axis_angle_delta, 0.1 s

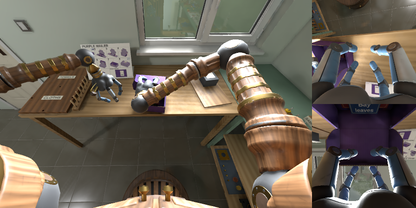R 688 43 1028, 91 -11 -41, 37 67 65, 62, tips 0 -41 179, 41 0 179, -1 41 179, -41 1 179. L 624 284 976, -2 -21 -98, -62 77 -15, 62, tips 0 41 179, 41 0 179, 0 -41 179, -41 0 179. Base. Head 0 52. Camera 112 3 1556, 61 0 -79, 0 -100 0

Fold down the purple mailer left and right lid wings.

right position: -0.4 -0.2 0.7; rotation: 0.14 0.99 0.00 3.1; gripper: 6.2; thumb: 0.0 0.0 0.0; index: 0.0 0.0 0.0; middle: 0.1 0.0 0.0; ring: 0.0 -0.1 0.0
left position: 0.0 0.0 0.0; thumb: 0.0 0.0 0.0; index: 0.0 0.0 0.0; middle: 0.0 0.0 0.0; ring: 0.0 0.0 0.0
base: 0.0 0.0 0.0
head: -0.1 0.0
